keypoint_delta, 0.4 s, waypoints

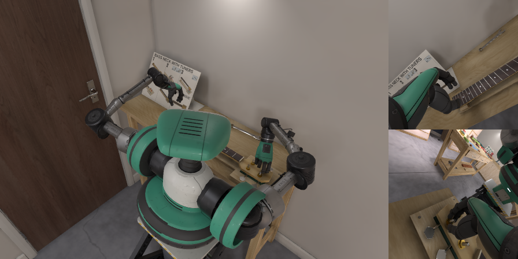R 334 968 835, -2 100 1, -23 1 -97, 10, tips 13 34 124, 24 59 125, 6 58 125, -10 40 62, -21 40 56. L -101 810 1164, -1 100 -1, -68 -1 -73, 33, tips 15 -23 124, 23 -71 125, 6 -71 125, -10 -40 66, -21 -39 60. Base. Camera 1890, 0 65 76, 100 0 0

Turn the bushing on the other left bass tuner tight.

R502501498514501480491500522t504514496i498493498m500494497r500500496l500501497 L501500500495500497502500503t500501500i500500499m500500500r500500500l500500500 B500501500
